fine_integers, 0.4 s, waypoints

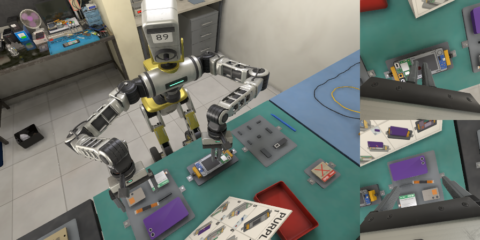R 507 -348 134, 35 2 -94, 4 -100 0, 110. L 486 -23 71, 27 -13 -96, -45 -89 -1, 11. Base. Camera 766 -285 763, -59 25 -76, 47 88 -7
50664,-34801,13380,-30828,-603,-5544,11000,48603,-2315,7083,29607,-7100,4492,1095,0,0,0

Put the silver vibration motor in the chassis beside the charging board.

50664,-34802,13374,-30817,-606,-5543,11000,50622,-9045,5861,29562,-7107,4584,856,7,-5,-1
